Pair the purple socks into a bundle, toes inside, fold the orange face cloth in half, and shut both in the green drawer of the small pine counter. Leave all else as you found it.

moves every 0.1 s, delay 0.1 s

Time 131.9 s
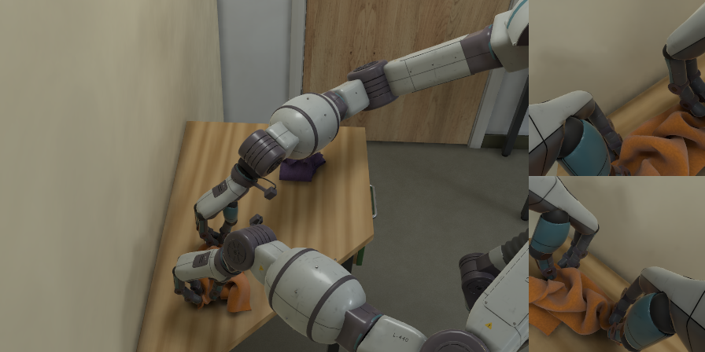C545 R475796500502599490402500481000t524555653i530572653m504563655e577756596 L467798460497600504599504487011t522471653i529440654m506440654e580734377

R501486501i499488495 L501485500
R500494500 Lt502475492
R500501500500500499500 Lt501474492
Li495515494
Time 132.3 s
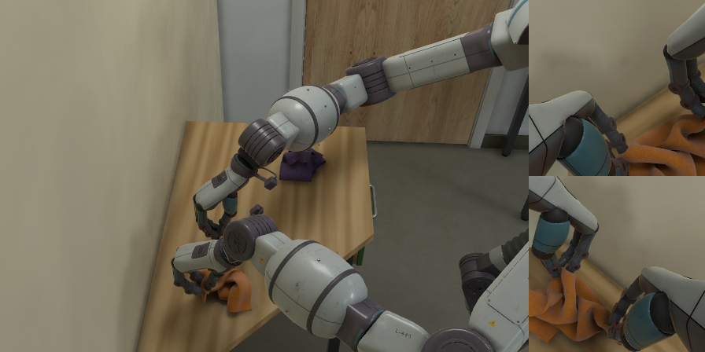C545 R476789500501599490402500481000t524555652i530572653m506563656e575754597 L467791460496600504599504487000t523462652i534441653m506443653e579731375

Lt501474491i495516493
Lt501473491i496517492
Li501518492
hold
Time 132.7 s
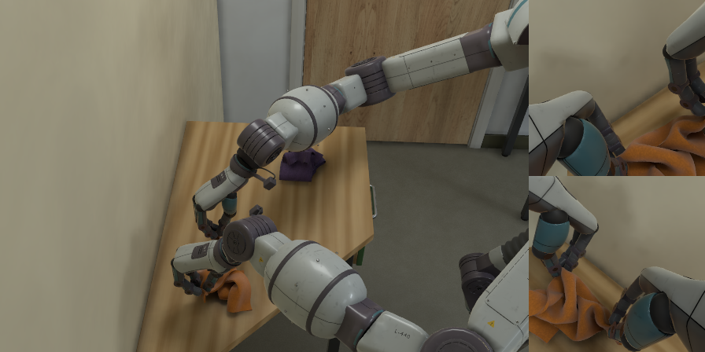C545 R475789500502599490402500481000t524555652i530573653m506563656e575754597 L467791460497600504599504487000t522461652i528440654m506443653e579731376

hold
hold
hold
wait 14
R499482509501499501500 L500484507500503500500
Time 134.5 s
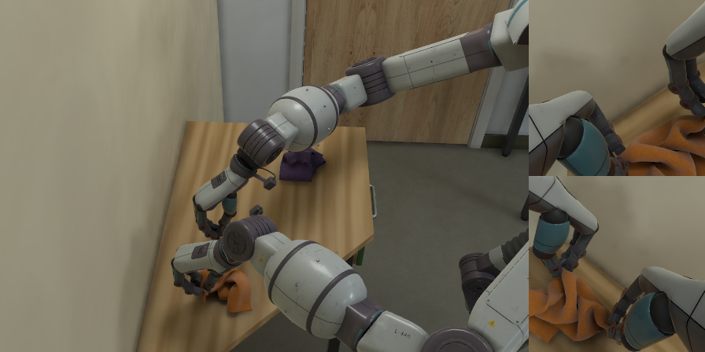C545 R476789500502599490402500481000t524555652i530573653m506563656e575754597 L467791460497600504599504487000t522461653i528440654m506443653e579731376

R498464517503497501500 L500468514499507499500
R496452523503496501500 L500457518498508499500
R497454523503496500500e491474517 L501460517498508499500e487481505
R496455523504497501500e491473517 L500461517499509499500
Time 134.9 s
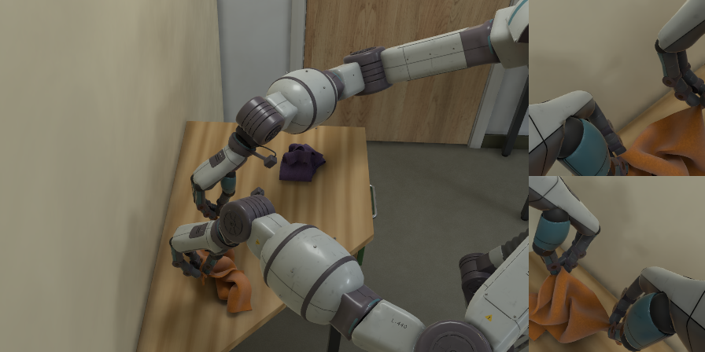C545 R475775507501600493403500477000t524555652i530573653m506563656e573748601 L467779465498600503598503478000t522461653i528440654m506443653e577727377

R496456523504497501500e492474515 L499462517499508499500
R496460523503497500500e495477514 L500465518499506499500
R495463526 L500467519499504499500
R496466527501499500500 L500470520499503499500
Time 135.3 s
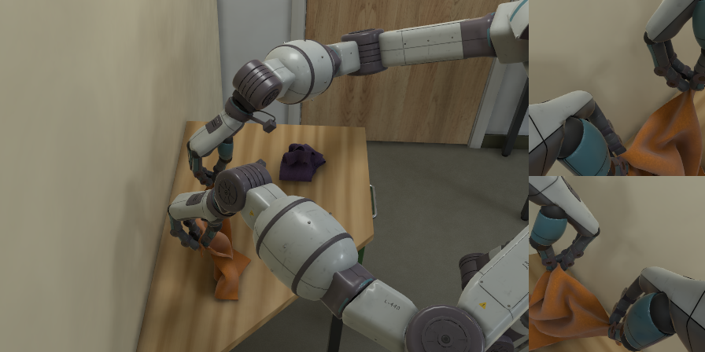C545 R473758517500600498404500473000t524555652i530573653m506563656e571738608 L467763472499600501595502469000t522461653i528440654m506443653e572720379

R496468527501499500500 L500472520500502499500
R496469528 L499472520500502499500
R495468528501499500500 L500473520
R496469528 L500473520499502500500
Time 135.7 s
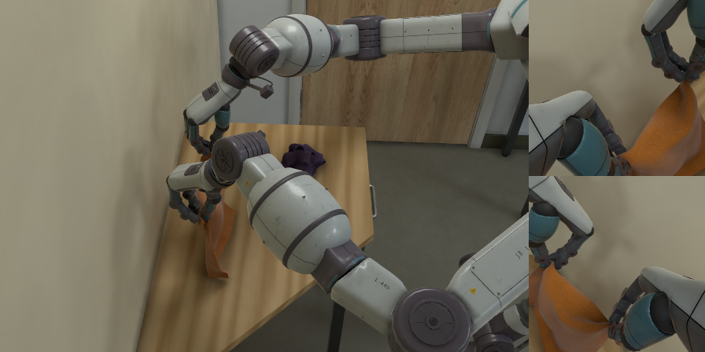C545 R472744528500600499404500472000t524555652i530573653m506563656e571731614 L467752481500600501594500465000t522461653i528440654m506444652e566716384

R496471525e501482513 L501475519499502500500e488487512
R497482517 L500483512
L500494505
hold
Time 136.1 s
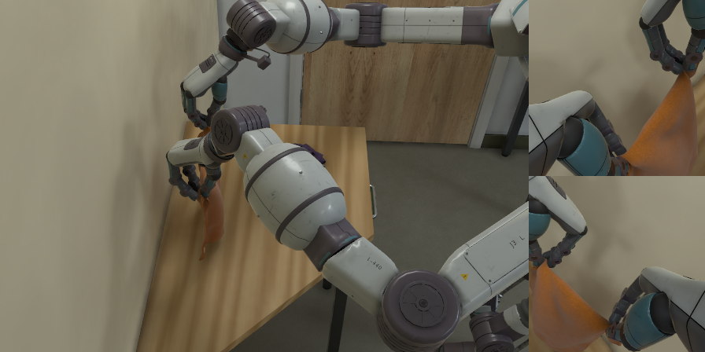C545 R470735537500600500404499472000t524555652i530573653m506563656e571724619 L467743487500600500593500464000t523461653i528440654m506444652e562711389

hold
hold
hold
R501499501500499500500
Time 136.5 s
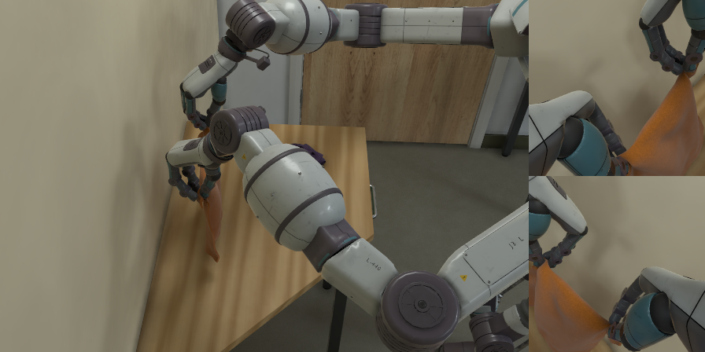C545 R470735537500600500404500472000t524555652i530573653m506563656e571724619 L467743487500600500593500464000t523461653i528440654m506444652e562711389

hold
L500500500
hold
hold
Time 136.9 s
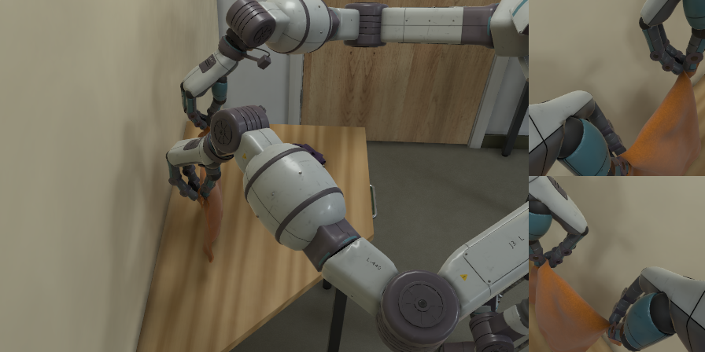C545 R470734537500600500404500471000t524555652i530573653m506563656e571724619 L467743487500600500593500464000t523461653i528440654m506444652e562711389

R500500501
hold
hold
hold
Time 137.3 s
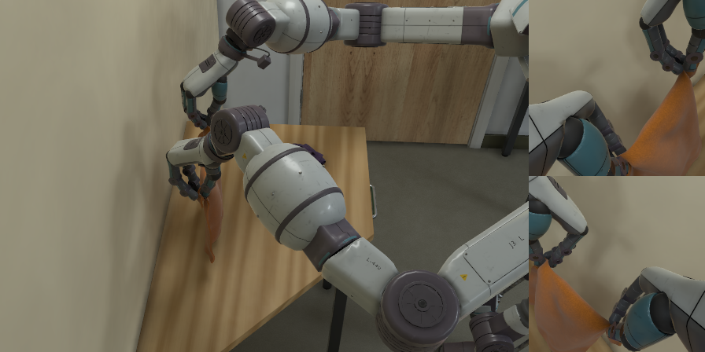C545 R470735537500600500404500471000t524555652i530573653m506563656e571724619 L467743487500600500593500464000t523461653i528440654m506444652e562711389

hold
hold
hold
hold
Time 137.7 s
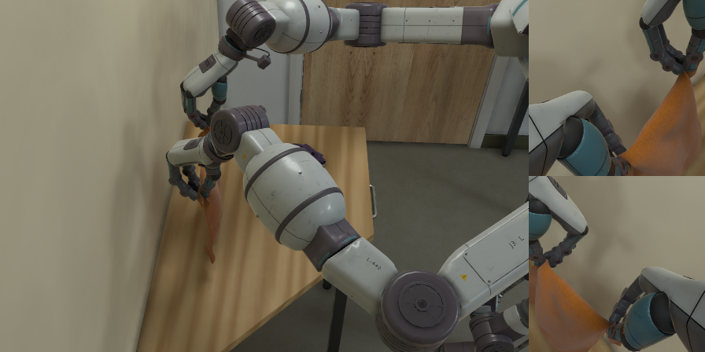C545 R470735537500600500404500471000t524555652i530573653m506563656e571724619 L467743487500600500593500464000t523461653i528440654m506444652e562711389

hold
hold
hold
hold
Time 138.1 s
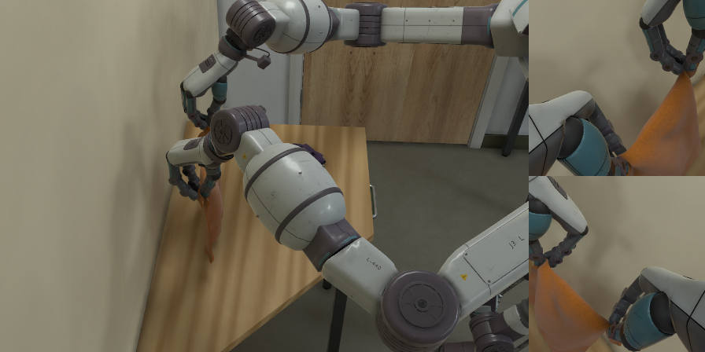C545 R470735537500600500404500471000t524555652i530573653m506563656e571724619 L467743487500600500593500464000t523461653i528440654m506444652e562711389

hold
hold
hold
hold
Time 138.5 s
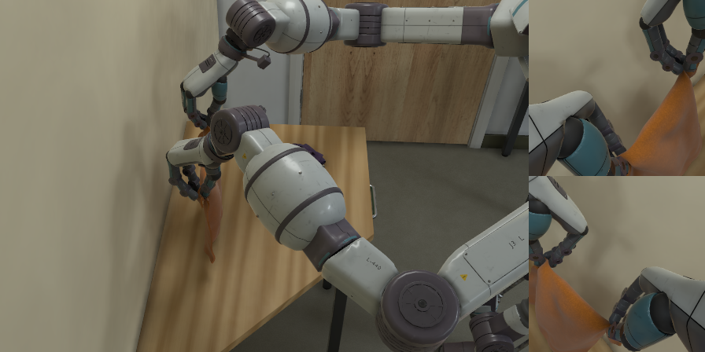C545 R470735537500600500404500471000t524555652i530573653m506563656e571724619 L467743487500600500593500464000t523461653i528440654m506444652e562711389

hold
hold
hold
hold
hold
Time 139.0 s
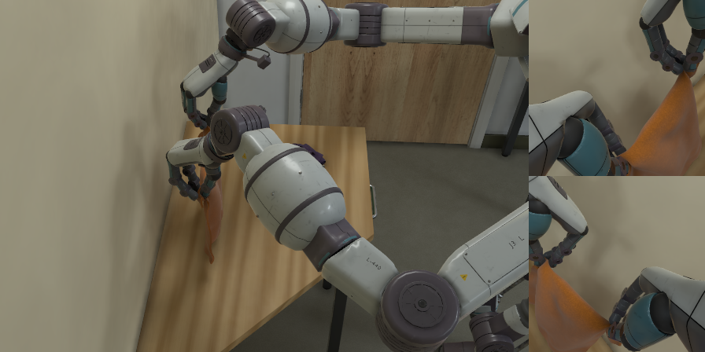C545 R470735537500600500404500471000t524555652i530573653m506563656e571724619 L467743487500600500593500464000t523461653i528440654m506444652e562711389

hold
R507519500 L507519499
R516537501 L516537497
R528544501 L529543496
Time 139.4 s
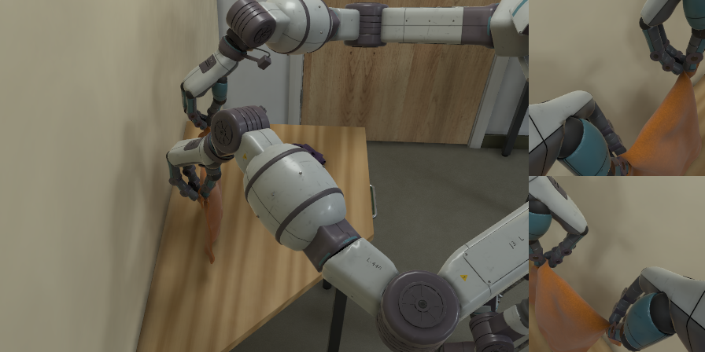C545 R471736537500600500404500471000t524555652i530573653m506563656e572726620 L468745487500600500593500464000t523461653i528440654m506444652e562712389

R537533500 L537533497e520514478
R544528498 L544528497e521511477
R546527498e524515519 L546527497e521511479
R545527498501501499500e524513519 L545527498e521512481
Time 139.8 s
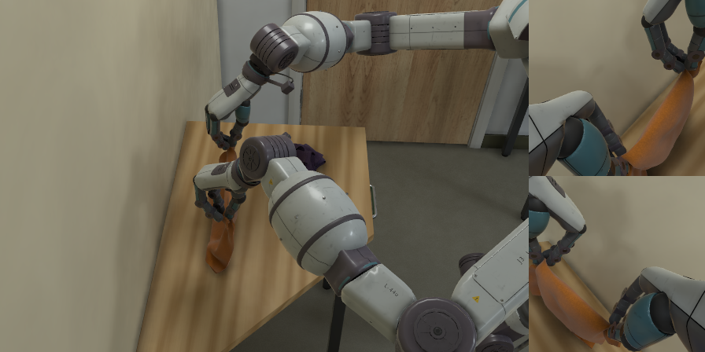C545 R485752537499600500404499471000t524555652i530573653m506563656e582736627 L482761486499600500593501464000t523461653i528440654m506443652e570719380

R544527498 L544528498e521512482
R544528498500500499500 L544529497e521512483
R544527498 L544528497e521511484
R545527498 L544527498e521511485
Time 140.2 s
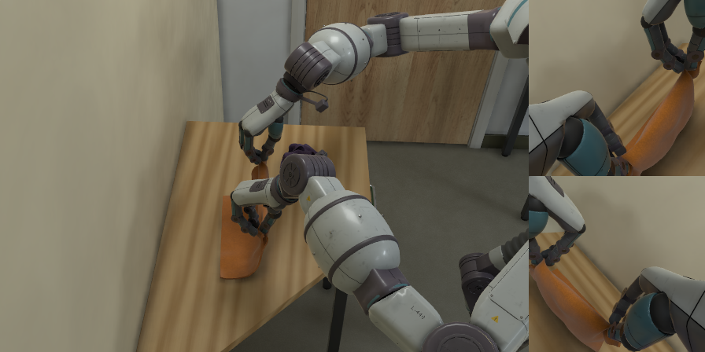C545 R502762536499600500404499472000t524555652i530573653m506563656e592742634 L499770485499600500593501464000t523461653i528440654m506443652e579725372

R542525498 L542525498e520510486
R527516499 L527516499
R509506500 L509506499
hold
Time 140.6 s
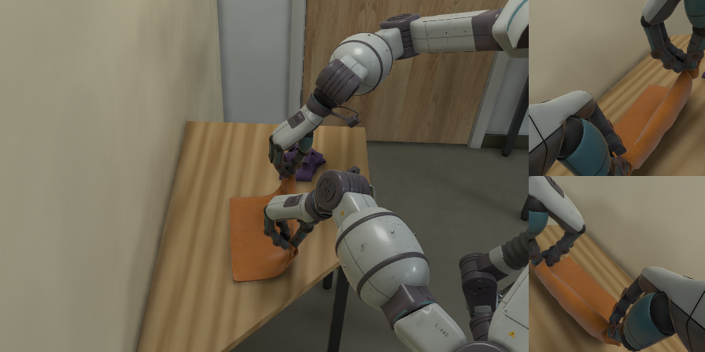C545 R520773535499600500404499472000t524555652i530573653m506563656e602747640 L517781484499600500593501464000t523461653i528440654m506443652e587729367

hold
L500500500
hold
hold
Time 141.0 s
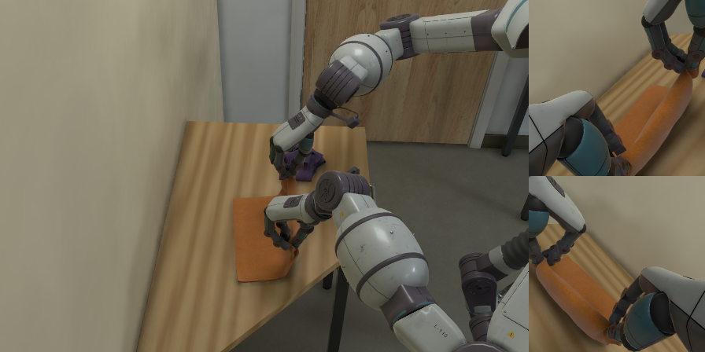C545 R520773535500600500404500472000t524555652i530573653m506563656e602746639 L517782484500600500593500464000t523461653i528440654m506443652e587729367

L500500499
hold
hold
hold
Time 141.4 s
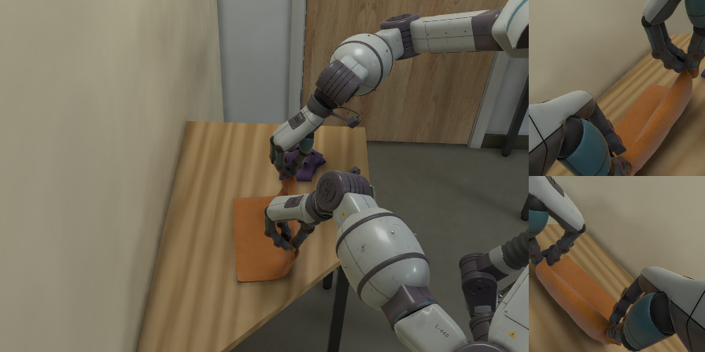C545 R520773535500600500404500472000t524555652i530573653m506563656e602746639 L517781484500600500593500464000t523461653i528440654m506443652e587728367

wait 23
R502501500 L502501500
R512509501500499500500 L510506500
R523518501500498500500 L518512499500499500500
R529523502500497500500 L523516499500498500500
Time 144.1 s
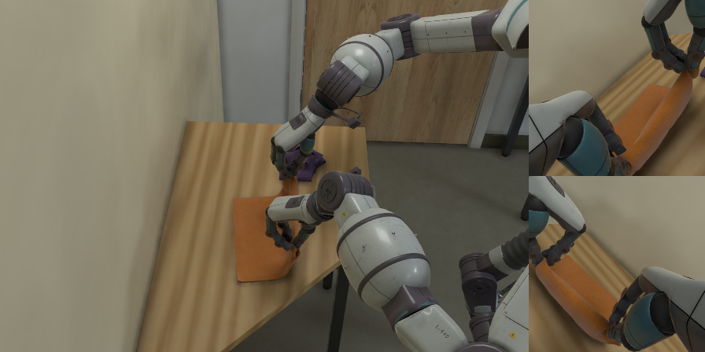C545 R521774535500600500404500471000t524555652i530573653m506563656e603747640 L518782484500600500593500464000t523461653i528440654m506443652e588729367

R529523501 L523515500500498500500
R525523501500498500500 L520515500500498500500
R521521501500498499500 L516514500500498500500
R518520501500498499500 L514515500500498500500e505505498
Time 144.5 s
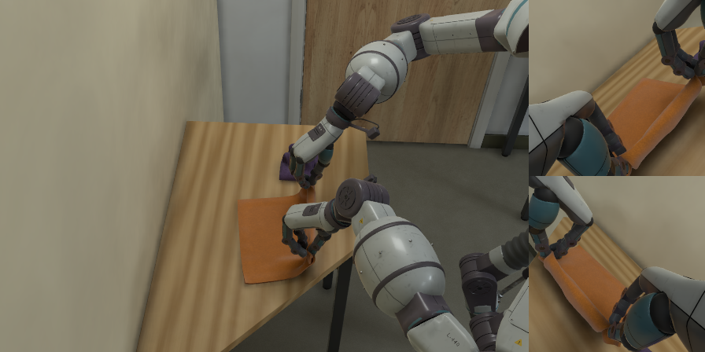C545 R533784535500600500405500468000t524555652i530573653m506563656e612750644 L528789484500600500594500467000t523461653i528440654m506443653e592733365

R517520501500498500500 L514515500
R517521500 L514515500500499500500
R516518500500499500500e512502505 L513513500500498500500
R511512500 L508508500
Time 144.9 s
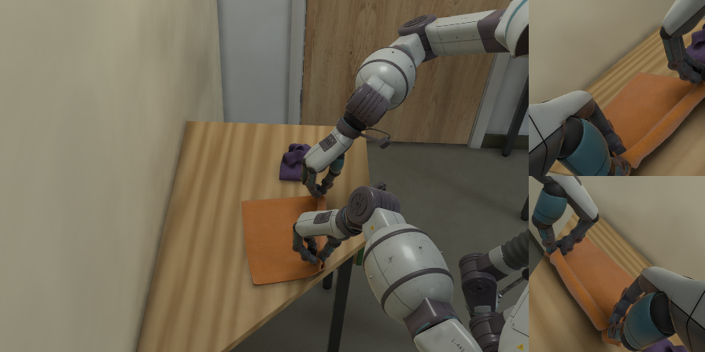C545 R541793535500600500406500465000t524555652i530573653m506563656e619753646 L534795484500600501595501469000t523461653i528440654m506443653e595736364

hold
hold
hold
R501500501t500519491i499490497m501492495 L501500500t502476492i500514494m500502498
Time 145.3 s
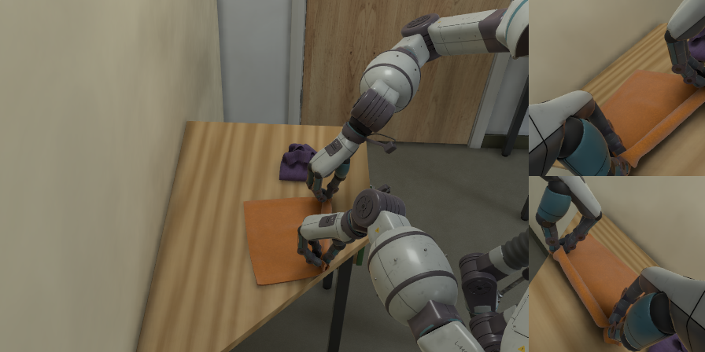C545 R543796535500600500406500465000t524555652i530573653m506563656e621753647 L536797484500600501595501470000t522461653i528440654m506443653e596737364

R502500501t498499498i499502500m500508499 L503500500t500492497i501493501m500487501
R503500500t498479501i500515502m500522500 L504500500t499509500i502478502m500470502
R503500500t497470501i500519501m500527501 L503500500t499517501i503470501m500467502
R503499500t497468502i500518501m500519499 L503499500t499520502i502472499m500476501
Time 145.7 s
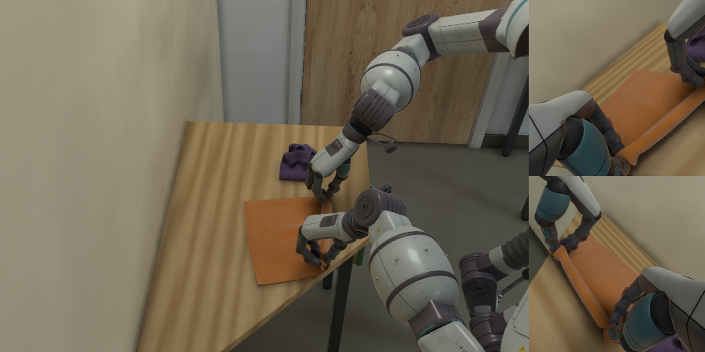C545 R544796535500600500406500465000t525555651i530575654m506567655e621753647 L537797484500600501595501470003t522459652i528436655m506436653e596737364

R503499500t499483500i500508500m500512499 L503499500t500511501i501485499
R504499499m500505499 L503499500t500503500i500495499m500497500
Rt500499500 L502499500
R503499499 L502499500i500501500
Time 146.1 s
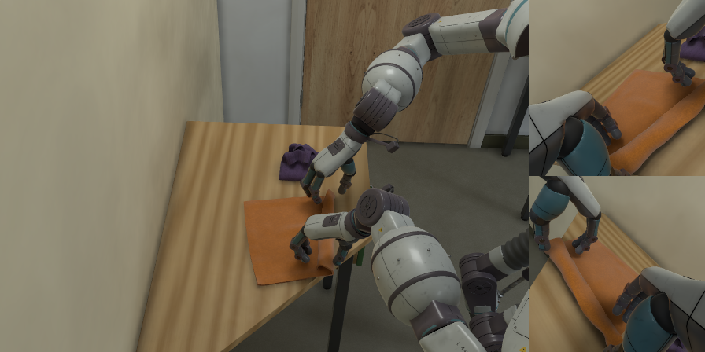C545 R545795535500600500406500465050t521523653i530594655m506593654e622753648 L538796484500600500595501470051t521478654i530406655m506407655e596737364

R503499500 L503499500
R503499500 L503499500
R503498500 L503498500
R505494500 L505494499
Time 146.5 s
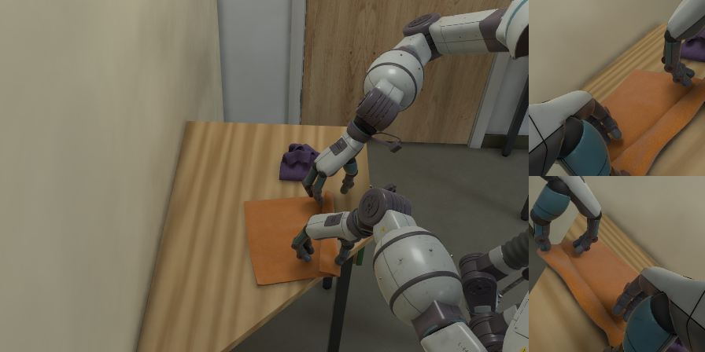C545 R546795535500600500406500465051t521522653i530594655m506593654e622753648 L539796484500600501595501470051t521478653i530407655m506407655e597737364

R507488500 L508488499
R506479499 L506479499
R500472500 L500472500e492487499
R489463500 L489463501e486482501
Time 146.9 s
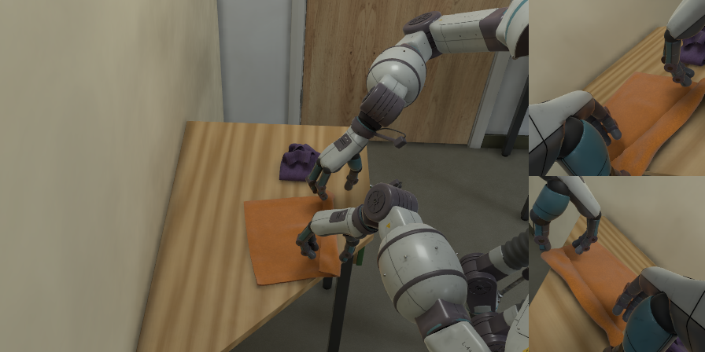C545 R549790535500600500406500465051t521522653i530594655m506593654e622752649 L542791483499600501595501470051t521478653i530407655m506407655e597735363

R477462501501499500500 L479462500
R462479498e473490490 L471479497500497499500
R452502494500498499500 L467502492499494499500
R446515492500498499500 L466515490499493499500
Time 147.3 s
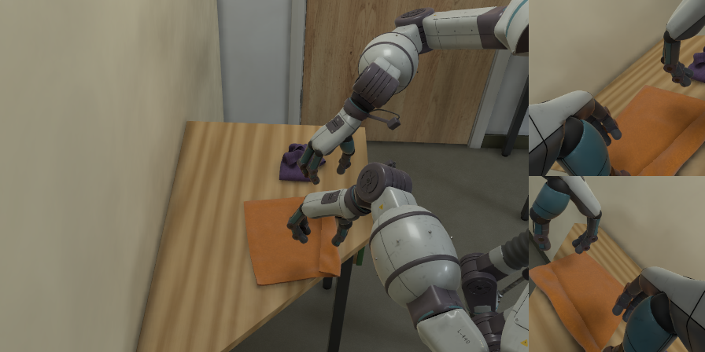C545 R543777535499600500407499464051t521522653i530594655m506593654e613747647 L536778484499600501595501470050t521478653i530407655m506407655e592729364

R446517492500498500500 L466516490500493500500
R446515493500498501500 L467515490500493500500
R448516493500497501500e477503479 L469516490500493501500e495505506
R452519493e480503481 L472518492500493501500e495505507
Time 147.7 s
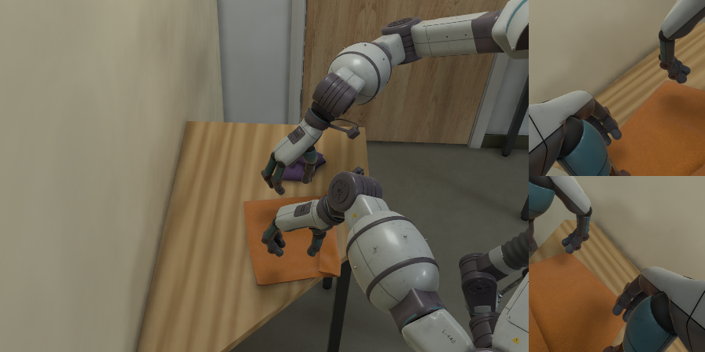C545 R521782532501600501408502462050t521522653i530594655m506593654e603750638 L522783480501600500598499480050t521478653i530407655m506407655e589732367

R460523494499498501500 L476521493500494501500
R475524497 L484523495500496501500
R488524499 L492524497
R497525500 L498524499
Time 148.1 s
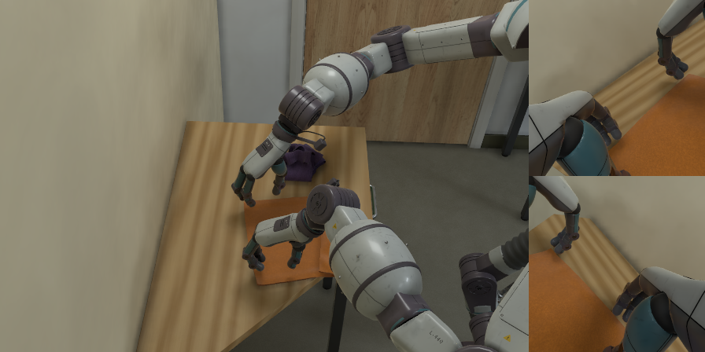C545 R501792530502600500409502458050t521522653i530594655m506593654e596751630 L510793476501600500599499489050t521478653i530407655m506407655e588735369

R500524500 L500523500
R500516500 L500516500500500500500
R500507500
Rt500501500
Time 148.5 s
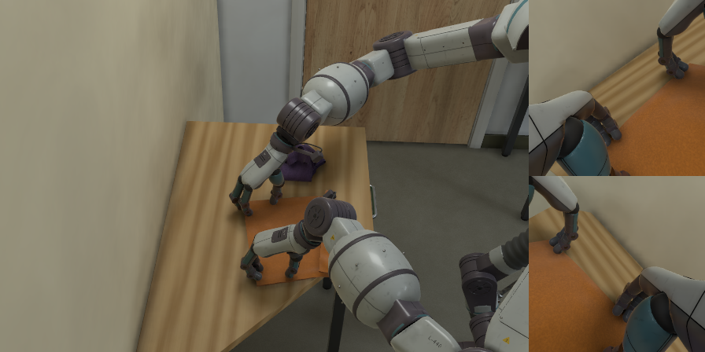C545 R500799530500600500409500459050t521522653i530593654m506593654e598755629 L509800476500600500599500490051t521478653i530408654m506407654e589738371

Lt501499500
Rt500502500i500499500m500499501 Lt501498500i500501500m500502500
Rt500505500i500495500m500496500 Lt501495500i500504500m500505500
hold
Rt500505500m500495500 Lt500495500i500505500m500505500
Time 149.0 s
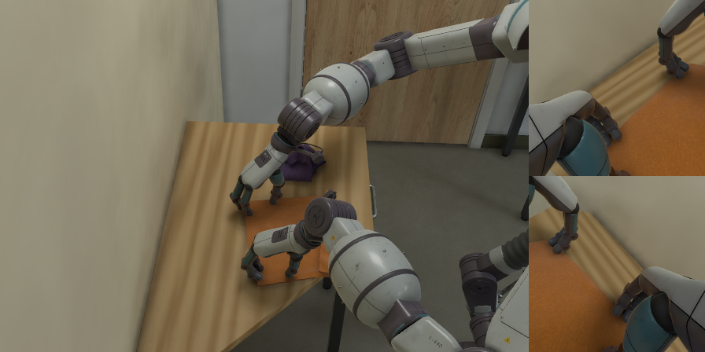C545 R501799530500600500409500459047t521524653i530591654m506591654e598755629 L509800476500600500599500490048t521477653i530409654m506410654e589738371

Rt500505500i500495500m500496500 Lt500495500i500505500m500505500
Rm500496500 Lt500495500m500505500
Rt501505500i500495500m500496500 L500505499t500495500i500505500m500505500
Rt501505500i500495500m500496501 Lt501494500i500505500m500505500
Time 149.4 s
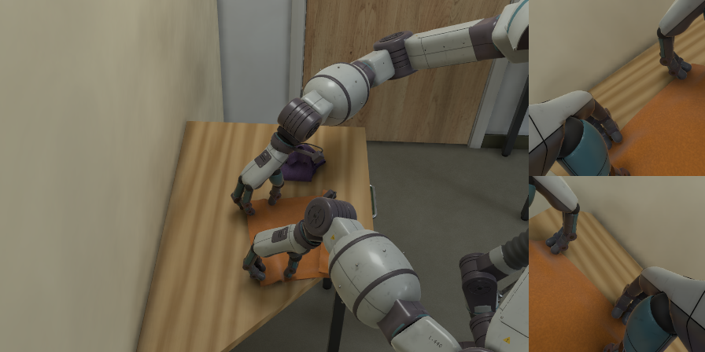C545 R501799530500600500409500459039t521527653i530587655m506586654e598755629 L509800476500600500599500490040t521474654i530413655m506415654e589738371

Rt501506500i500495500m500496501 Lt501494500i500505500m500505500
Rt500506500i500495500m500495500 Lt501494500i500505500m500505500
Rt500506500i500494500m500495500 Lt500493500i500505500m500505500
R500506501t500506500i500494500m500495500 Lt500493500i500505500m500505500
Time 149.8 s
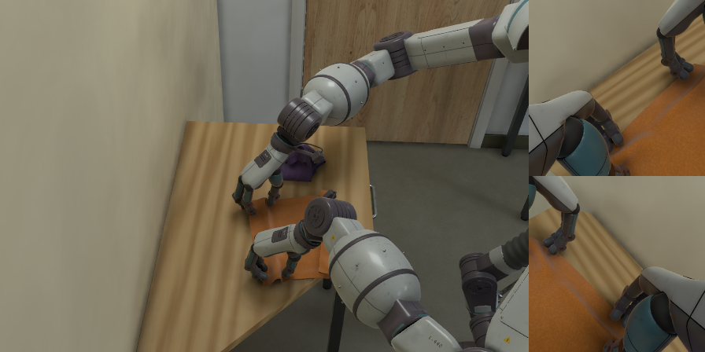C545 R501799530500600500409500458030t521531654i530583655m506581655e598755629 L509800476500600500599500490030t521470654i530418655m506420655e589738371

Rt500506500i500494500m500495500 Lt500493500i500506500m500505500
Rt501507500i500493500m500495500 Lt500493499i500506500m500505500
Rt501507500i500493500m500495500 Lt501492499i500506500m500505500
Rt501508499i500492499m500495500 Lt501493500i499507500m500506500
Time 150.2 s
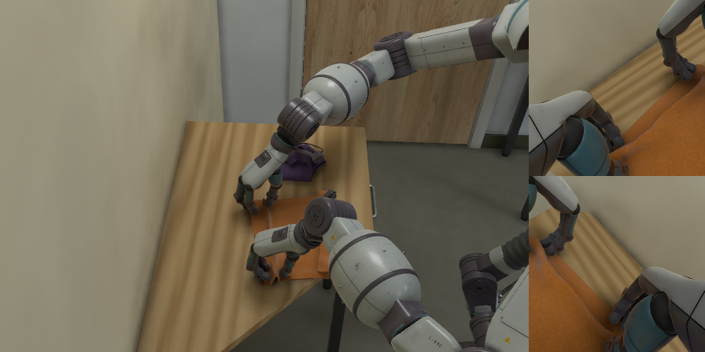C545 R501799529500600500409500458019t521537654i530576655m506576655e598755629 L509800476500600500599500489018t521463654i530424655m506426655e589738371

Rt500508499i500492499m500494500 Lt500495500i499507500m500506500
Rt500507499i500492499m500494500 Lt500495500i499503499m500506500
Rt500506500i500493500m500494500 Lt500494500m500506500
Rt500505500i499493500m500494500 Lt500493499m500506499
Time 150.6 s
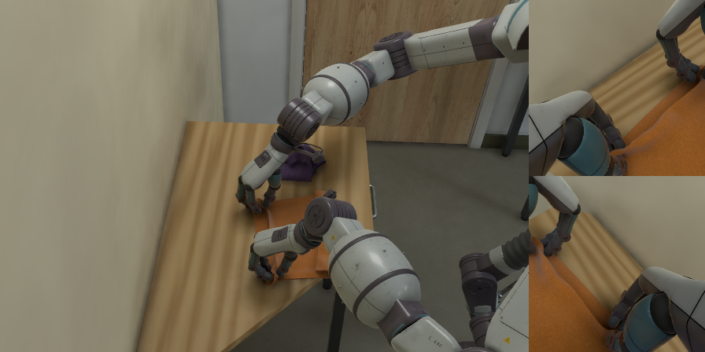C545 R501799529500600500409500458005t521544654i530569655m506569655e598755629 L509800476500600500599500489007t521457654i530428655m506432655e589738371

Rt500506500i499498499m500494500 Lt500493499m500507499
Rm500494499 Lt501492498i500505499m500504498
Rt501509497i500491497m500497498 Lt502482494i500512496m500507496
Rt502520493i499483495m500493496 Lt503471488i500518493m501511494
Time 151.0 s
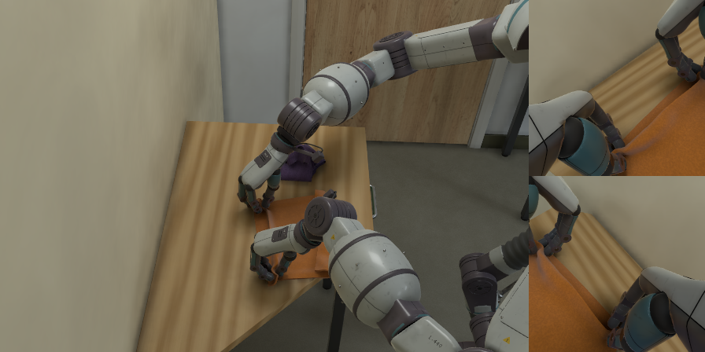C545 R501799529500600500409500458002t521545655i530568656m506566656e597755629 L509800476500600500599500489003t521455654i529429655m506434656e589738371

Rt503530488i499477491m501490494 Lt504470487i499518492
Rt504532487i498477490m501489494 Li499517493
Lt503471488
L501505499
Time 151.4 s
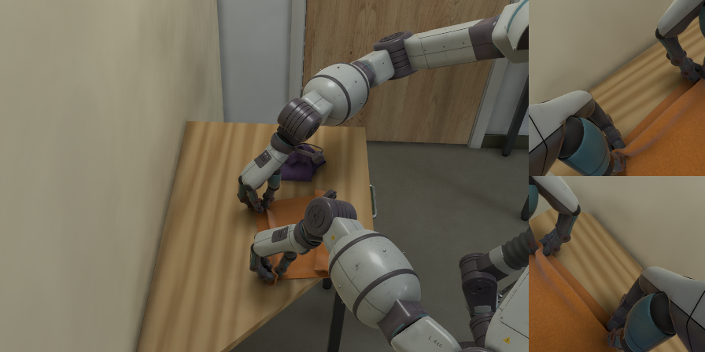C545 R501799529500600500409500458000t522546654i531564655m506565655e597755629 L509800476500600500599500489000t521453653i530432654m506434655e589738371

R502506501m500490495
Ri495479491
R502506500 L502505500
R502506500
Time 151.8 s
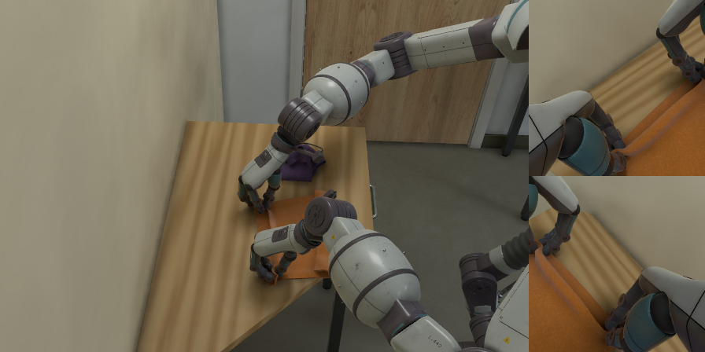C545 R501799529500600500409500459000t522546654i532563655m506563654e598755629 L509800476500600500599500490000t521453653i530432654m506434655e589738371

R502506501 L503505500
R503506501t503532487
L503505500
R503506500
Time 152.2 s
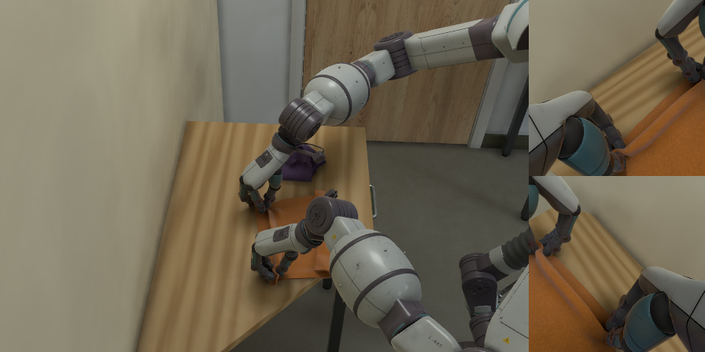C545 R501799529500600500409500459000t522546654i532563655m505563654e598755629 L510800476500600500599500490000t521453653i530432654m506434655e589739371

L502505501e499498500
R503506500 L502505501
L502505501
R503506500 L503505501
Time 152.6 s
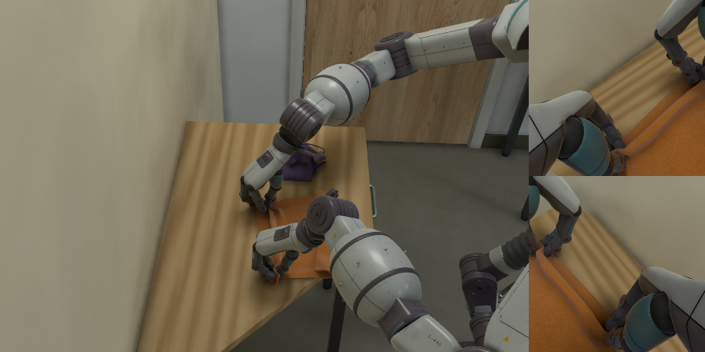C545 R502799529500600500409500459000t522546654i532563655m505563654e598755629 L511800477500600500599500490000t521453653i530432654m506434655e589738371

R503506500
R503506500 L503505501
R503506500
R503506500 L502505501
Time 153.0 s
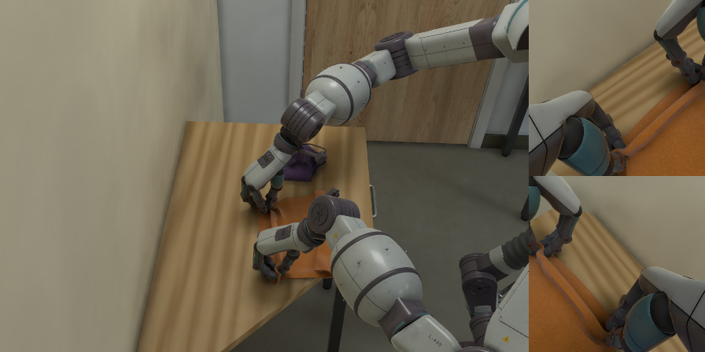C545 R503799529500600500409500459000t522546654i532563655m505563654e598755629 L511800477500600500599500490000t521453653i530432654m506434655e589738371

R503506500 L502505501
R503506500 L503505501
R503506500 L503505501
hold
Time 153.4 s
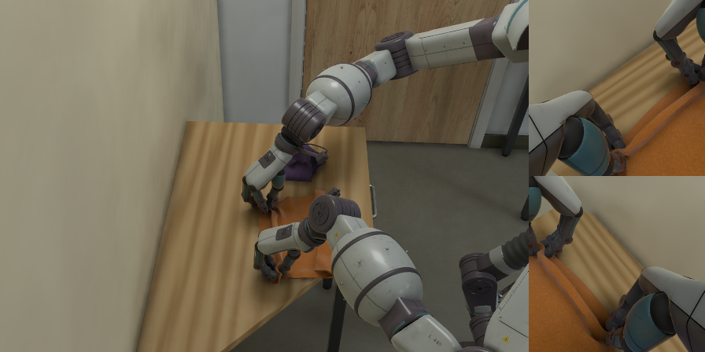C545 R503799529500600500409500459000t522546654i532563655m505563654e599755629 L512800477500600500599500490000t521453653i530432654m506434655e589738371

R502504500 L501504501
R502496500 L501496500
R501487500 L501486500
R500479500e493490503 L501478500
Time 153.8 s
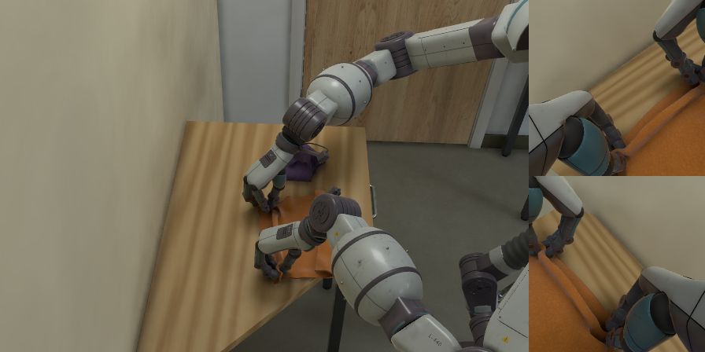C545 R504798529500600500409501459000t522545654i532563655m505563654e599755629 L512799477501600500599499490000t521453653i530432654m506434655e589738371

R500477500 L501477500
R501485500 L500485500
hold
hold
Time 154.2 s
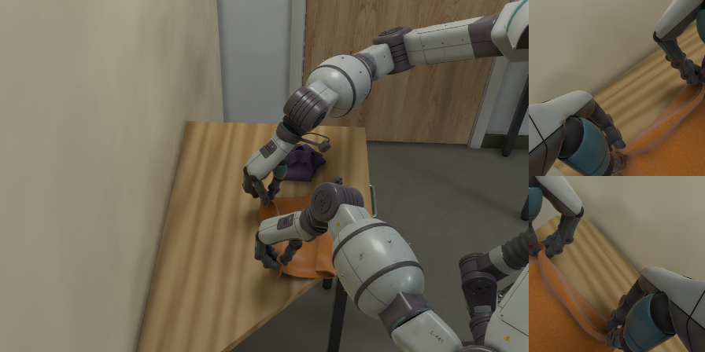C545 R504790529500600500409500459000t522546654i532563655m505563654e597752631 L512791477500600500599500490000t521453653i530432654m506434655e588735370

L500501500
hold
R500500500
L500501500
R499501499
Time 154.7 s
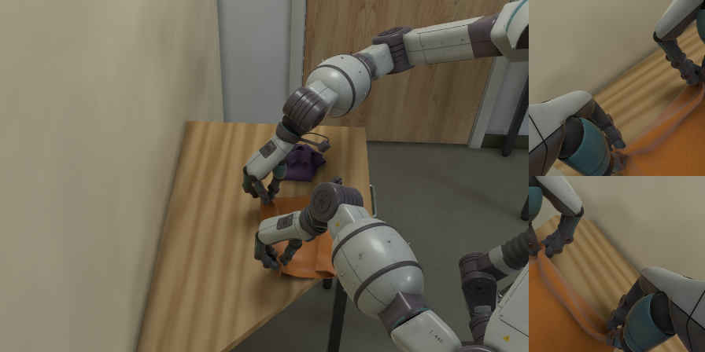C545 R504790529500600500409500459000t522546654i532563655m505563654e597752631 L512791478501600500599499490000t521453653i530432654m506434655e588735370

hold
hold
hold
R492482502500502500500 L489483503500504500500e492489501
R483465504500504500500 L477465505500508500500e485481503
